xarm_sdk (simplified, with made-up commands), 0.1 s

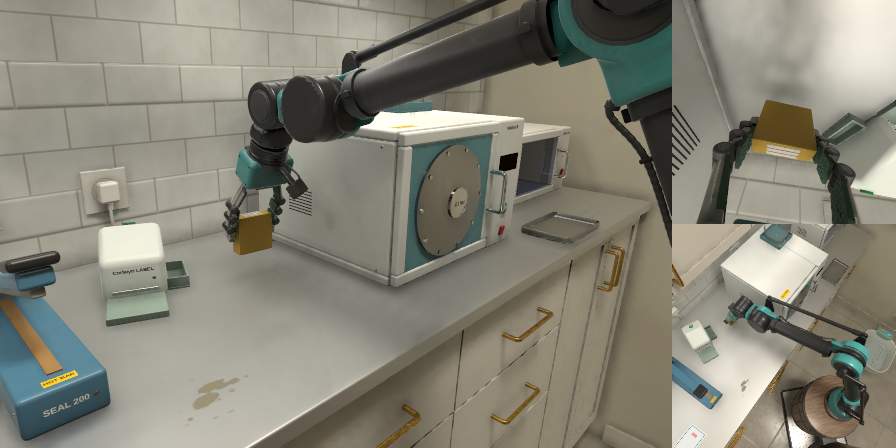R 758 521 989, 33 26 -91, -64 77 -1, 69. Camera -101 358 1274, 95 0 -31, 1 -100 2
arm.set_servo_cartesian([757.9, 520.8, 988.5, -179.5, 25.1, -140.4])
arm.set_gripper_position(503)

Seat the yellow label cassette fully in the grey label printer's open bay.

arm.set_servo_cartesian([754.2, 537.0, 988.6, -179.8, 25.5, -131.0])
arm.set_gripper_position(404)
